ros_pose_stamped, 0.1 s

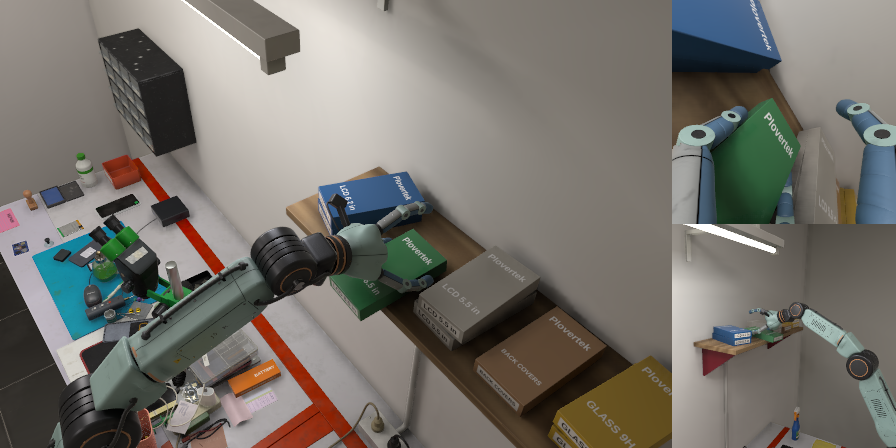R 648 -266 1574, 88 -29 -37, -9 -88 48, 111, tips 0 -55 150, 62 36 147, -54 34 148. Camera 4 -614 2267, 59 46 -67, 61 -79 0
pose: {position: {x: 0.6476, y: -0.2661, z: 1.5744}, orientation: {x: 0.824, y: 0.090, z: 0.509, w: 0.233}}
gripper: {position: 0.1107}
thumb: {thumb_x: 0.0000, thumb_y: -0.0546, thumb_z: 0.1500}
index: {index_x: 0.0623, index_y: 0.0360, index_z: 0.1467}
middle: {middle_x: -0.0538, middle_y: 0.0338, middle_z: 0.1484}

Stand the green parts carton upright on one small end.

pose: {position: {x: 0.6492, y: -0.2681, z: 1.5885}, orientation: {x: 0.798, y: 0.080, z: 0.542, w: 0.253}}
gripper: {position: 0.0960}
thumb: {thumb_x: 0.0000, thumb_y: -0.0498, thumb_z: 0.1498}
index: {index_x: 0.0619, index_y: 0.0360, index_z: 0.1474}
middle: {middle_x: -0.0499, middle_y: 0.0290, middle_z: 0.1490}
